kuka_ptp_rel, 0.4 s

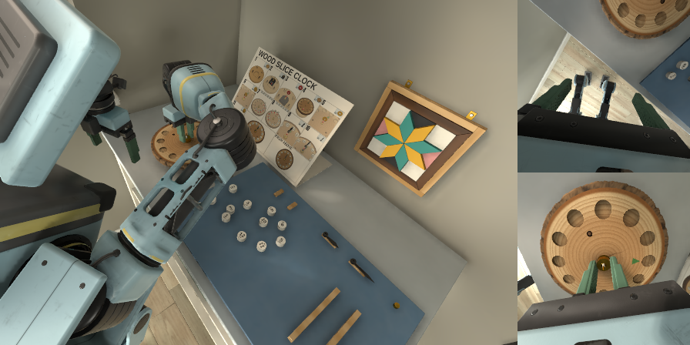R joints 150 15 -107 78 -67 85 162, 588 -64 70, 0 0 -100, 97 -24 0, 24. L joints 148 10 -76 107 -65 100 -78, 370 -17 161, 0 0 -100, 0 -100 0, 110. Torso joints 225. Base. Camera 62 -487 624, 66 20 -73, 41 -91 12

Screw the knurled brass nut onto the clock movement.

R: PTP_REL {A1 0.00, A2 -0.04, A3 0.01, A4 -0.09, A5 0.10, A6 0.13, A7 0.28}
R: GRIP(38.7)
L: PTP_REL {A1 0.03, A2 -0.01, A3 0.02, A4 0.06, A5 0.02, A6 -0.01, A7 0.07}
